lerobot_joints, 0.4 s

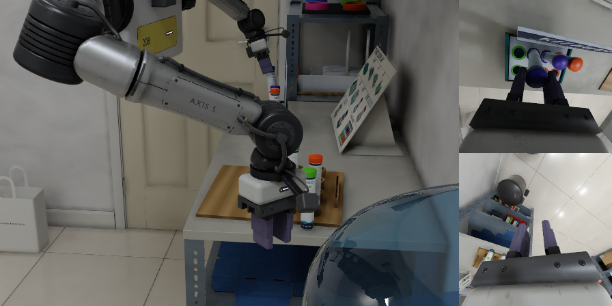R joints 96 68 -120 98 89 -65 66, 480 -450 1072, 1 0 -100, -58 -81 0, 26. L joints 77 116 -117 76 134 -45 -48, 128 792 1055, 36 -6 -93, 24 -96 16, 33. Torso joints 522. Base. Camera 706 -1318 1528, -30 89 -34, 95 32 0
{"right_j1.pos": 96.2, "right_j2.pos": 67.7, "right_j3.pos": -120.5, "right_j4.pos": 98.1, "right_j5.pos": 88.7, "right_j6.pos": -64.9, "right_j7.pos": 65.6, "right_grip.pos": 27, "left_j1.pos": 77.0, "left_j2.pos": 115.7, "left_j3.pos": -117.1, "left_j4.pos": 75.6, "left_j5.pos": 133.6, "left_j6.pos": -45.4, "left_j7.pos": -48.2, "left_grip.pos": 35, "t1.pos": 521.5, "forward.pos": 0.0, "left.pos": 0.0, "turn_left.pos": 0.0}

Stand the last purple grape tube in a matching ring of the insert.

{"right_j1.pos": 96.2, "right_j2.pos": 67.7, "right_j3.pos": -120.5, "right_j4.pos": 98.0, "right_j5.pos": 88.7, "right_j6.pos": -64.9, "right_j7.pos": 65.6, "right_grip.pos": 27, "left_j1.pos": 73.3, "left_j2.pos": 113.9, "left_j3.pos": -116.4, "left_j4.pos": 77.2, "left_j5.pos": 130.5, "left_j6.pos": -42.1, "left_j7.pos": -44.1, "left_grip.pos": 29, "t1.pos": 521.6, "forward.pos": 0.0, "left.pos": 0.0, "turn_left.pos": 0.0}
